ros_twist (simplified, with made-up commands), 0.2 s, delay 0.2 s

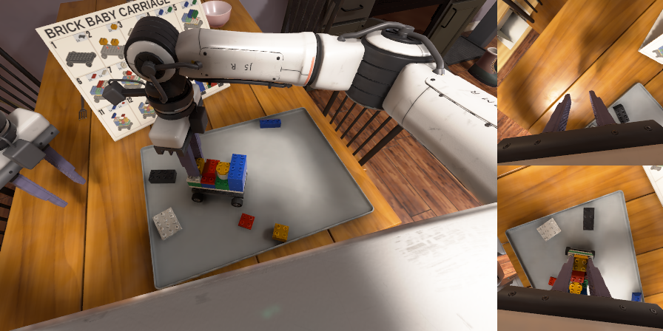R 436 30 869, -1 0 -100, 93 -36 -1, 30. L 437 295 867, 0 0 -100, 85 -53 0, 44. Base. Head -14 57. Camera 137 -17 1290, 53 -13 -84, -24 -97 0

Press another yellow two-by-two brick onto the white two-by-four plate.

right_twist: {linear: {x: 0.005, y: -0.001, z: 0.010}, angular: {x: 0.02, y: -0.03, z: 0.00}}
right_gripper: {position: 0.000}
left_twist: {linear: {x: 0.000, y: 0.000, z: 0.000}, angular: {x: 0.00, y: 0.00, z: 0.00}}
left_gripper: {position: 0.044}
cmd_vel: {linear: {x: 0.000, y: 0.000}, angular: {z: 0.00}}
head: {pan: 0.00, tilt: 0.00}
